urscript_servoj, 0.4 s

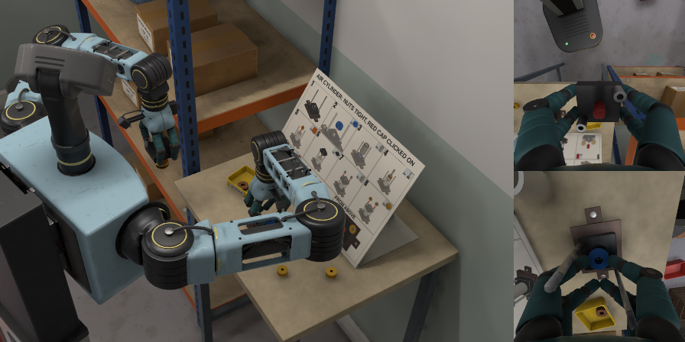R joints 87 34 -99 101 85 -78 -90, 457 -95 52, 1 3 -100, -92 38 0, 22, tips 19 -20 131, 19 18 131, -19 8 127, -19 -7 127. L joints 92 50 -77 133 101 -100 -21, 329 134 195, 0 0 -100, 25 97 0, 52, tips 19 33 131, 19 -35 131, -19 -35 131, -19 34 131. Torso joints 658. Base. Camera -340 -859 1255, 51 51 -69, 71 -70 1
servoj([1.5168, 0.6021, -1.7287, 1.7686, 1.4891, -1.3587, -1.5716]) # right
rq_move(205) # right
set_thumb([0.019, -0.020, 0.131]) # right
set_index([0.019, 0.018, 0.131]) # right
set_middle([-0.019, 0.008, 0.127]) # right
set_ring([-0.019, -0.007, 0.127]) # right
servoj([1.6095, 0.8715, -1.3483, 2.3166, 1.7636, -1.7369, -0.3629]) # left
rq_move(136) # left
set_thumb([0.019, 0.033, 0.131]) # left
set_index([0.019, -0.035, 0.131]) # left
set_middle([-0.019, -0.035, 0.131]) # left
set_ring([-0.019, 0.034, 0.131]) # left
set_torso([0.658])
set_base([0.000, 0.000, 0.0000])

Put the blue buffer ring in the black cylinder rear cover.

servoj([1.4987, 0.5977, -1.7378, 1.7607, 1.4712, -1.3418, -1.5717]) # right
rq_move(239) # right
set_thumb([0.019, -0.012, 0.128]) # right
set_index([0.019, 0.006, 0.127]) # right
set_middle([-0.019, 0.006, 0.127]) # right
set_ring([-0.019, -0.005, 0.127]) # right
servoj([1.6110, 0.8710, -1.3469, 2.3163, 1.7659, -1.7382, -0.3623]) # left
rq_move(170) # left
set_thumb([0.019, 0.018, 0.128]) # left
set_index([0.019, -0.010, 0.125]) # left
set_middle([-0.019, -0.009, 0.125]) # left
set_ring([-0.019, 0.010, 0.125]) # left
set_base([0.000, 0.000, 0.0001])
